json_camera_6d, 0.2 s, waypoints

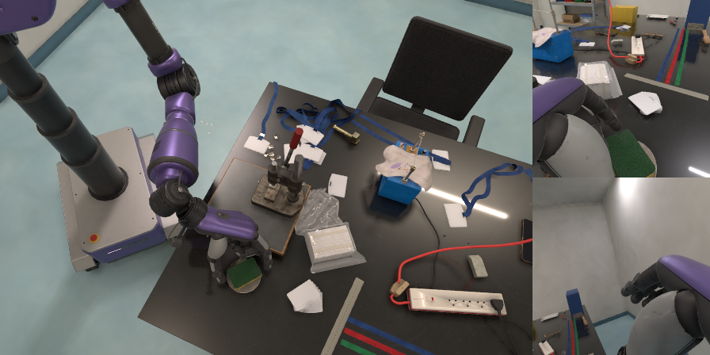R -597 79 724, 87 15 47, 33 53 -78, 168, tips 26 -19 216, 37 182 218, 7 183 219, -22 184 213, -49 181 180. L -68 290 1111, 15 87 47, -96 25 -14, 81, tips 26 -8 217, 26 -155 220, 11 -76 130, -17 -70 116, -37 -68 105. Camera 1169, 0 -48 -88
{"right": {"position": [-0.597, 0.079, 0.724], "rotation": [0.368, -0.833, -0.413, 0.329, 0.532, -0.780], "gripper": 0.168, "thumb": [0.026, -0.019, 0.216], "index": [0.037, 0.182, 0.218], "middle": [0.007, 0.183, 0.219], "ring": [-0.022, 0.184, 0.213], "little": [-0.049, 0.181, 0.180]}, "left": {"position": [-0.068, 0.290, 1.111], "rotation": [0.238, 0.428, -0.872, -0.959, 0.246, -0.141], "gripper": 0.081, "thumb": [0.026, -0.008, 0.217], "index": [0.026, -0.155, 0.220], "middle": [0.011, -0.076, 0.130], "ring": [-0.017, -0.070, 0.116], "little": [-0.037, -0.068, 0.105]}}

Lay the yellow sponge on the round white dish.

{"right": {"position": [-0.597, 0.079, 0.724], "rotation": [0.368, -0.834, -0.412, 0.329, 0.531, -0.781], "gripper": 0.168, "thumb": [0.026, -0.018, 0.216], "index": [0.037, 0.182, 0.218], "middle": [0.007, 0.183, 0.219], "ring": [-0.022, 0.184, 0.213], "little": [-0.049, 0.181, 0.180]}, "left": {"position": [-0.069, 0.275, 1.092], "rotation": [0.228, 0.424, -0.876, -0.962, 0.238, -0.135], "gripper": 0.082, "thumb": [0.026, -0.008, 0.217], "index": [0.026, -0.155, 0.220], "middle": [0.011, -0.076, 0.129], "ring": [-0.017, -0.070, 0.116], "little": [-0.037, -0.069, 0.105]}}
